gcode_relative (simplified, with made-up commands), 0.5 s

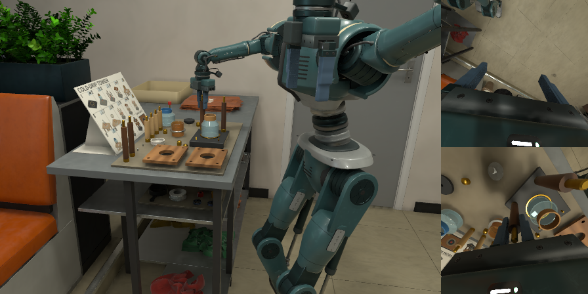R 289 -537 154, 0 0 -100, -55 83 0, 21. L 290 420 413, 0 0 -100, 0 100 0, 110. Base. Camera 603 1025 534, -23 -91 -34, -97 24 2

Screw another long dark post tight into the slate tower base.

T1 G91 G1 X-0.1 Y0.2 Z-0.1 A0.0 B0.0 C3.0 S36.5
